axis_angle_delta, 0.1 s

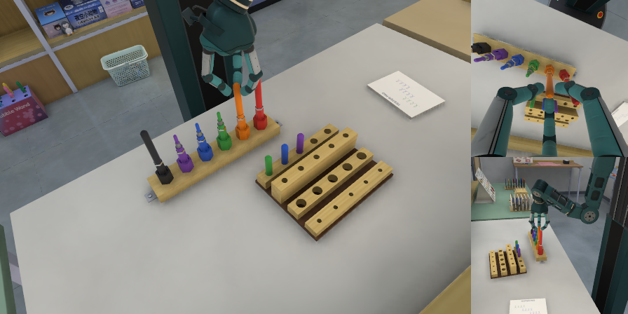R 324 -150 170, 0 0 -100, 25 97 0, 22, tips 0 -19 152, 17 10 152, -17 10 152. Camera 746 -411 546, -56 31 -77, 59 80 -11

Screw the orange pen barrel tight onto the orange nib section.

position: 0.0 0.0 0.0; rotation: 0.00 0.00 1.00 13.9; gripper: 2.3; thumb: 0.0 0.0 0.0; index: 0.0 0.0 0.0; middle: 0.0 0.0 0.0
